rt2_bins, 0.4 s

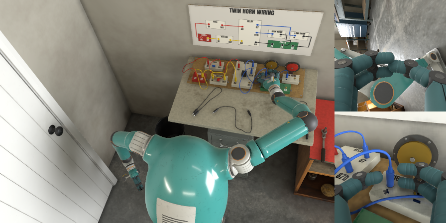R 736 -275 914, 91 37 -20, 39 -92 7, 20, tips 0 -19 129, 12 18 130, -12 18 130. L 24 370 455, -68 -63 -38, 24 29 -92, 0, tips 0 6 129, 12 -3 130, -12 -3 130. Base. Camera -509 -291 2340, 50 29 -82, 29 -94 -16

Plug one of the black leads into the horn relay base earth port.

0 115 125 146 129 130 130 215 128 128 128 128 128 128 128 128 128 128 128 128 128 128 128 255 128 128 128 128 128 128 128 128 128 128 128 128
